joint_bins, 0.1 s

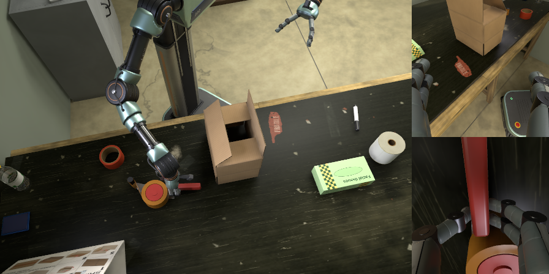R joints -3 56 70 59 -76 37, 375 -615 35, 0 1 -100, 59 -81 -1, 16, tips 0 -17 145, 12 15 146, -12 16 146. L joints 15 27 107 92 -97 26, 460 146 297, -1 -88 -47, -100 4 -7, 126, tips 0 75 146, 12 -74 147, -12 -74 147. Torso joints 810. Base. Camera 798 -872 1318, -31 36 -88, 81 58 -5

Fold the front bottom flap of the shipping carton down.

128 128 128 128 128 128 5 128 116 133 128 137 131 128 136 131 128 128 128 128 128 128 255 128 128 128 128 128 128 128 128 128 128 128 128 128
